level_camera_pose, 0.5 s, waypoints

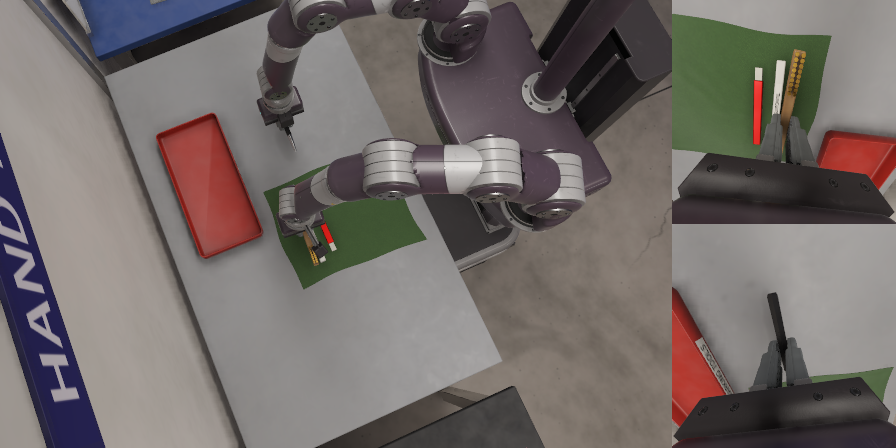R -141 1392 565, 0 100 0, 93 0 37, 12. L -91 1384 300, 1 100 0, -94 1 -34, 12. Base. Camera 1462, -1 98 22, 100 1 0
R465848391500600500593500537012 L477846325501600500406501466012 B500500500

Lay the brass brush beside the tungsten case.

R465848386499600500592501539000 L479845329501600500408501461000
